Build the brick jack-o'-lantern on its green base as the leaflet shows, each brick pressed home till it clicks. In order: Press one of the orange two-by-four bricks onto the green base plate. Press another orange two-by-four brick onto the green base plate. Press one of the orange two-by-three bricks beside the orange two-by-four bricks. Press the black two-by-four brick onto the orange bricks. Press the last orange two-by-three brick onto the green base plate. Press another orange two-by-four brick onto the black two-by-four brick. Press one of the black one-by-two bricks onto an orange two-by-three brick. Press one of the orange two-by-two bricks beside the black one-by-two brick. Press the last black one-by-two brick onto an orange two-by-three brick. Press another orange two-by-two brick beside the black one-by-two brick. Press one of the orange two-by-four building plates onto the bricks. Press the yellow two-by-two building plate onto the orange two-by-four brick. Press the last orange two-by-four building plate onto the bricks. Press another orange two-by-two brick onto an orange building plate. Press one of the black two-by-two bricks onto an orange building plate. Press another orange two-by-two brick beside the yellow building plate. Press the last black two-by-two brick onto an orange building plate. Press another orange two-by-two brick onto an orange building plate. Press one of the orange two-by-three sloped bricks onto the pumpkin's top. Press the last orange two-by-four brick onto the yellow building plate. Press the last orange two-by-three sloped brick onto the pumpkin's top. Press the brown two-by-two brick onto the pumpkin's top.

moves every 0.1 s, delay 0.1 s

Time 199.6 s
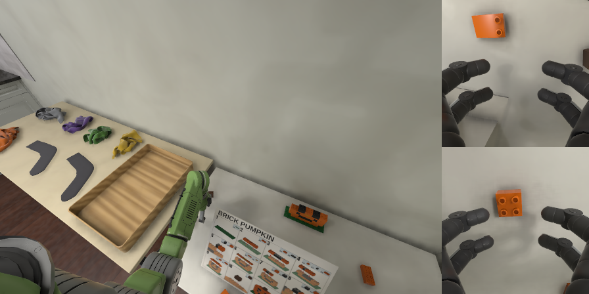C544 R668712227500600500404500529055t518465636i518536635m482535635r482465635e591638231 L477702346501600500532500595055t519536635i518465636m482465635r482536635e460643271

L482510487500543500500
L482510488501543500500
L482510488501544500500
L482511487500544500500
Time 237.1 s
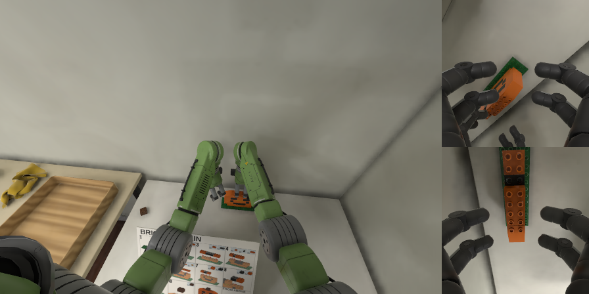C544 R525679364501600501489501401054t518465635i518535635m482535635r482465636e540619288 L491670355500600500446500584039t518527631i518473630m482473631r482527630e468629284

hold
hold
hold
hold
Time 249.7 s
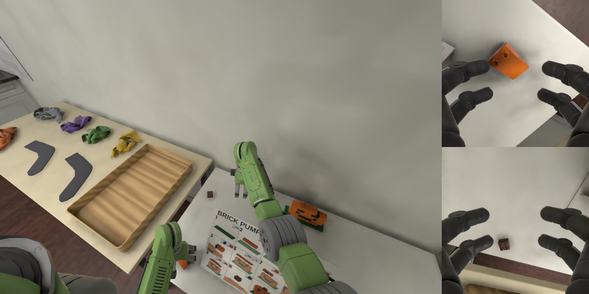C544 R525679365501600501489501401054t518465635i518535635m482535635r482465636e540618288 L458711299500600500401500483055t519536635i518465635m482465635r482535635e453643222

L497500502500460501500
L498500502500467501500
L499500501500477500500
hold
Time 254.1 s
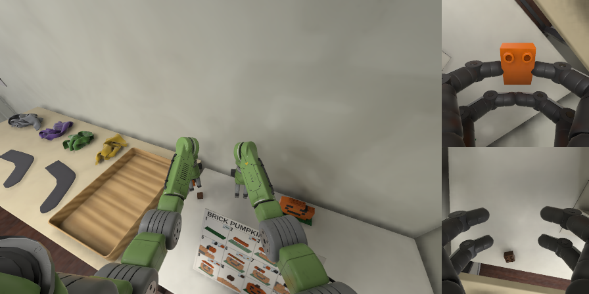C544 R525679364501600501489501401054t518465635i518535635m482535635r482465636e541619288 L467681372500600500465500594026t519523631i518481632m482495627r482506627e461624294

B504481432
B504479427
B504478423
B504477420
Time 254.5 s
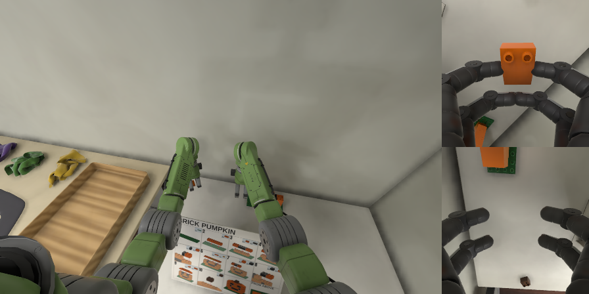C544 R525679364501600501489501401054t518465635i518535635m482535635r482465636e541618287 L467681371500600500465500594026t519523631i518481632m482495627r482506627e460624294

B504477419
B504477420
B504478423
B504479427
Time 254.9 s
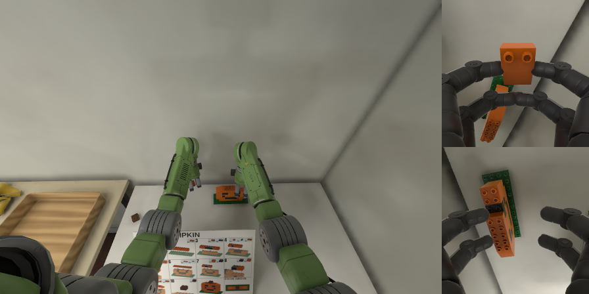C544 R525679364501600501489501401054t518465635i518535635m482535635r482465636e540619287 L467681371500600500465500594026t519523631i518481632m482495627r482506627e459624294

B503481433
B503483440
B503485448
B503488458
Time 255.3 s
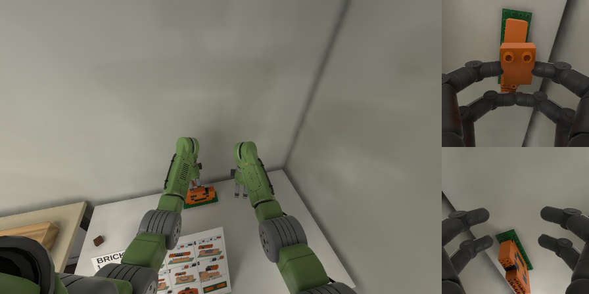C544 R524679364501600501489501401054t518465635i518535635m482535635r482465636e540619287 L466681371499600500465500594026t519523631i518481632m482495627r482506627e459624294

B502491468
B501494479
B500497490
hold
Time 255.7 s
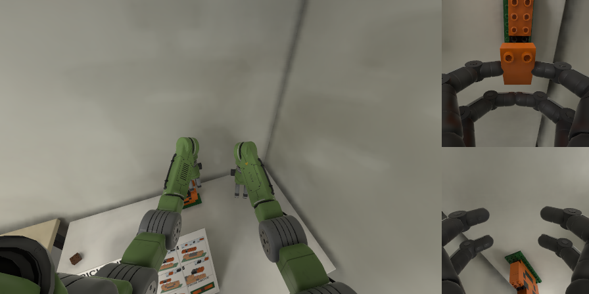C544 R524679364501600501489501401054t518465635i518535635m482535635r482465636e540619287 L466681371499600500465500594026t519523631i518481632m482495627r482506627e459624294

Li501521489
Li501521489
Li501521489
Li501521489
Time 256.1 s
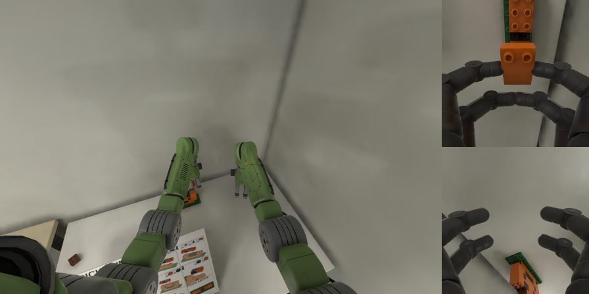C544 R525679364501600501489501401054t518465635i518535635m482535635r482465636e541619288 L467681371500600500465500594026t519523631i518481632m482495627r482506627e460624294

Li502521489
Li502521489
Li502521489
Li502521489
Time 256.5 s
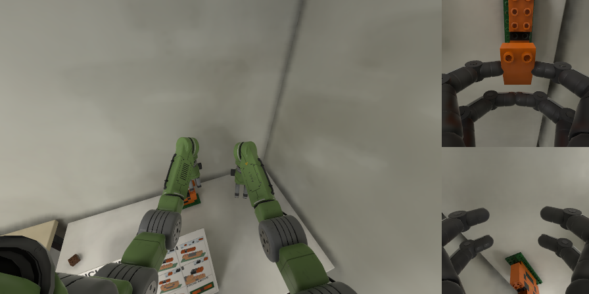C544 R525679364501600501489501401054t518465635i518535635m482535635r482465636e540618287 L467681371500600500465500594026t519523631i518481632m482495627r482506627e459624294

Li502521489
L500502499i502521489
L500511499i502521489
L499518500i502521489
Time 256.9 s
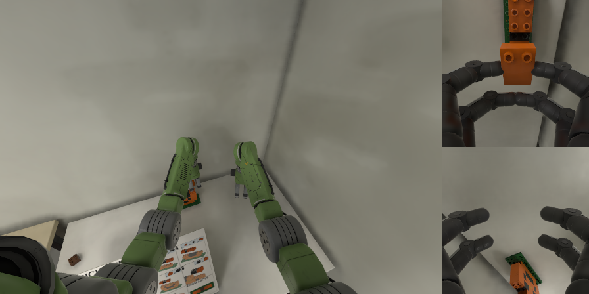C544 R525679364501600501489501401054t518465635i518535635m482535635r482465636e540619287 L467681371500600500465500594026t519523631i518481632m482495627r482506627e460624294

L499521500i502521489
L499518500i502521489
L500511499i502521489
L500505498i502521489
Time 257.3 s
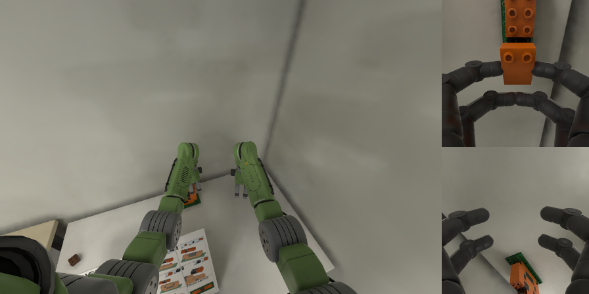C544 R525679364501600501489501401054t518465635i518535635m482535635r482465636e540618287 L466689372500600500465500594026t519523631i518481632m482495627r482506627e459626295

Li502521489
Li502521489
Li502521489
Li502521489
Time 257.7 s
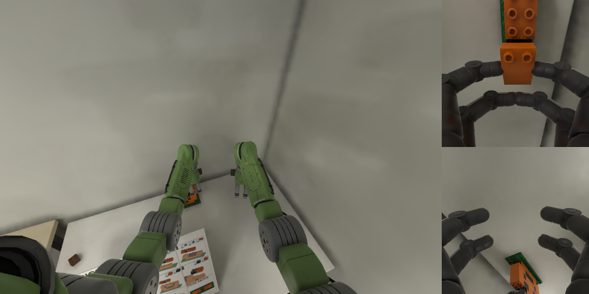C544 R525679364501600501489501401054t518465635i518535635m482535635r482465636e540619287 L466691372500600500465500594026t519523631i518481632m482495627r482506627e459627294

Li502521489
Li502521489
Li503521489
L501498498i503521489
Li503521489
Li503521489
Li503521489
L500500499i503521489
L499504500500500499500i503521489
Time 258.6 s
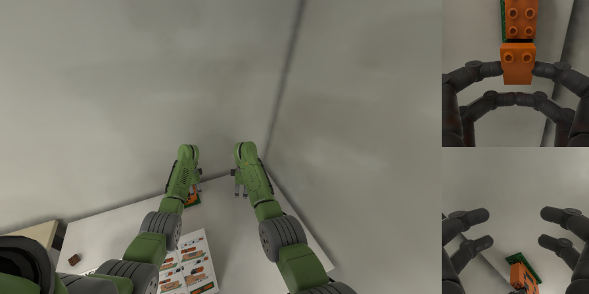C544 R525679364501600501489501401054t518465635i518535635m482535635r482465636e540618287 L466691372500600500465500594026t519523631i518481632m482495627r482506627e459627294

L498509501i503521489
L498511500i503521489
L499510499i503521489
L500506498i503521489
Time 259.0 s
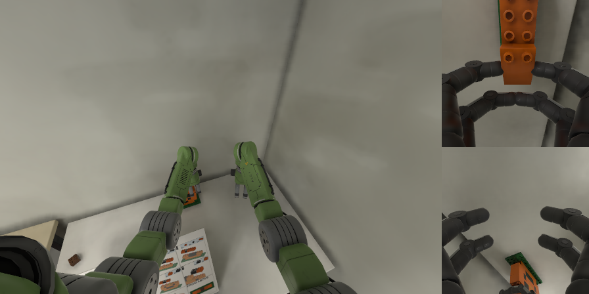C544 R525679364501600501489501401054t518465635i518535635m482535635r482465636e540618287 L465695372501600500465500594026t519523631i518481632m482495627r482506627e459627295

L500505498i503521489
L500509497i503521489
L500515496i503521488
L500515496500501500500i503522489
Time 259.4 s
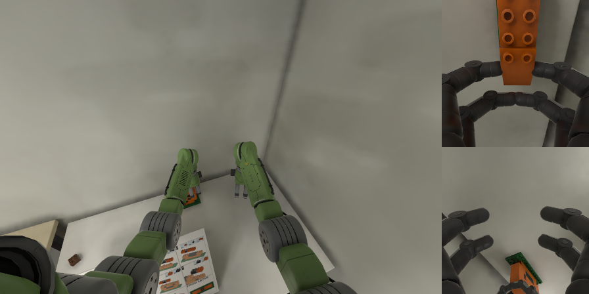C544 R525679364501600501489501401054t518465635i518535635m482535635r482465636e540619288 L465697372500600501465500594026t519522630i518481631m482495627r482506627e459628295

Lt499486494i503523487m500509494r500490493
Lt499484493i500525487m500511492r500488492
Lt499483493m500512492r500487492
hold
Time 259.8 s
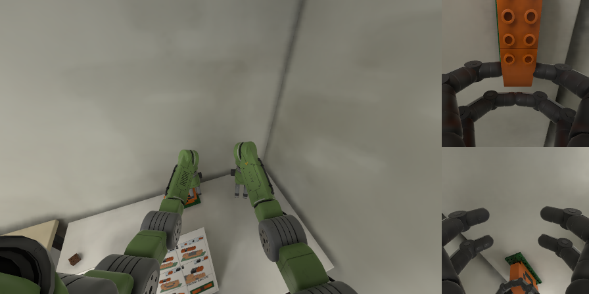C544 R525679365501600501489501401054t518465635i518535635m482535635r482465636e540618289 L465699373500600501465499594026t518523629i518481630m482495627r482506627e459628296

L500511496499501500500
L500513496499501501500
L500513496499501501500
L500513495
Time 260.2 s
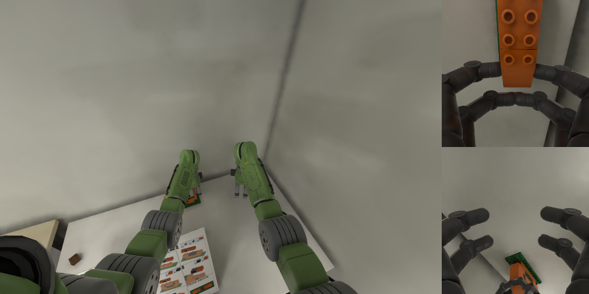C544 R525679365501600501489502401054t518465635i518535635m482535635r482465636e540618289 L465699374498600501464499593026t518523629i518481630m482495627r482506627e459628297

hold
hold
L500506497499500499500t500490496i500517493m500508495r500492495
L500501498500500500500t500498499i500504499m500502499r500498499
L500500499501500499500t500501500i500500501m500499500r500501500
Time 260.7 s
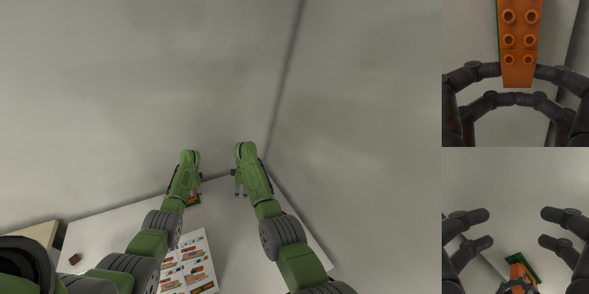C544 R525679365501600501489501401054t518465635i518535635m482535635r482465636e540618289 L465699373497600500464499593026t517523629i518481630m482495627r482506627e460628297

Lt500502500i500499500
L500499498t500502500i500499500m500498500r500502500
L500497498t500503501i500498500m500498500r500502500
L500487499t500506501i500493500m500489501r500511501
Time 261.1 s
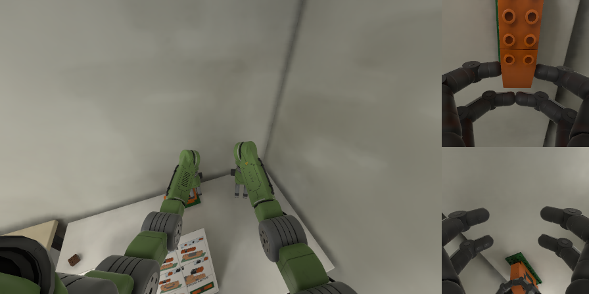C544 R525679364501600501489501401054t518465635i518535635m482535635r482465636e540618288 L465699372498600501464498593030t517525629i518479630m482493627r482508628e460628295

L497476497500499500500t500510503i500487501m500479502r500521502
L481469488500491500500t501511508i500485507m500475507r500524507
L462467478500482500500t501507507i500490506m500481507r500519507
L450471471499477499500t501501502i500496503m500489505
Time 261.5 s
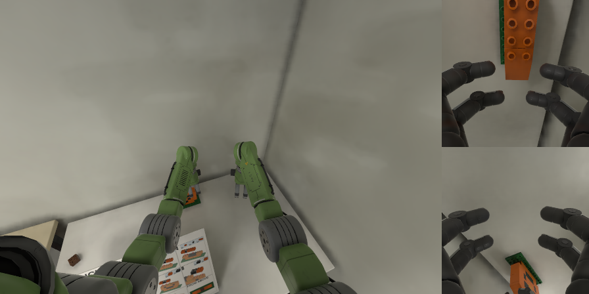C544 R525679364501600501489501401054t518465635i518535635m482535635r482465636e540618287 L462690370498600501459498591051t517535633i518468632m482476630r482525630e458628292

L446477469499475499500
L446484469499474499500
L445489469498474499500t500499500
L444496469498473500500
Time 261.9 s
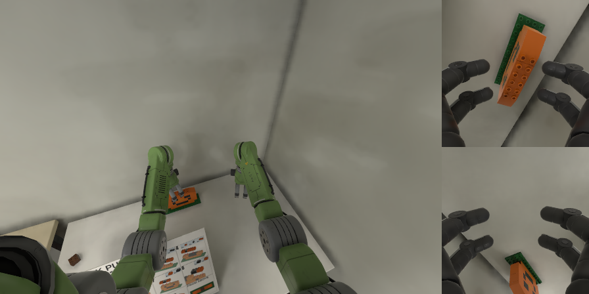C544 R525679364501600501489501401054t518465635i518535635m482535635r482465636e541618288 L440680358499600502430498571055t518536635i518465636m482465635r482535636e450631282

L444501469499473500500
L444504468499473500500
L444506467499473500500
L444508468499474501500
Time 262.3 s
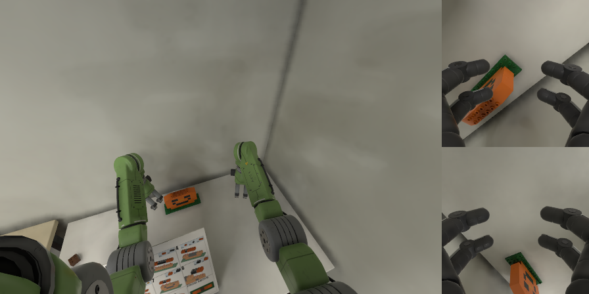C544 R525679364501600501489501401054t518465635i518535635m482535635r482465636e541618288 L417680345501600501408500539055t518535636i518465635m482465635r482535636e443633274

L444510468499474501500
L445512469500474501500
L446513469500474501500
L446515469499474501500
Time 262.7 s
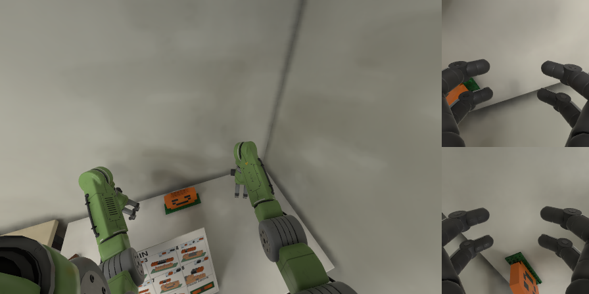C544 R525679364501600501489501401054t518465635i518535635m482535635r482465636e541618288 L393684332501600500400501502055t518535636i518465635m482465635r482535636e437635269

L446516470500474501500
L447518470500475501500
L448519470500475501500
L448521470500475501500
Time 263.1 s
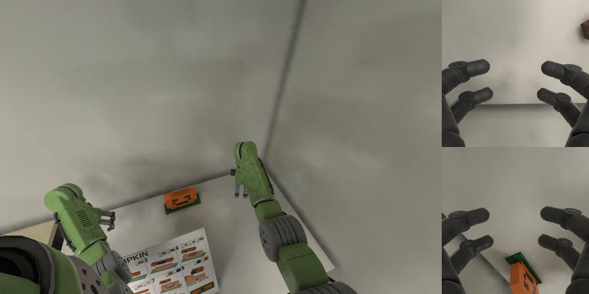C544 R525679364501600501489501401054t518465635i518535635m482535635r482465636e541618288 L370692319501600500406501465055t518535636i518465635m482465635r482535636e427636268

L448524470500475501500
L445530469500474501500
L446534470500474501500
L465529480500483502500
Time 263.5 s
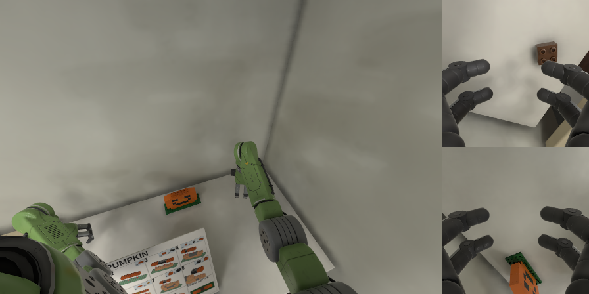C544 R525679364501600501489501401054t518465635i518535635m482535635r482465636e541618288 L347703306502600500426502433055t518535636i518465635m482465635r482535636e413632268

L488519492500494502500
L500509498
hold
L502499500
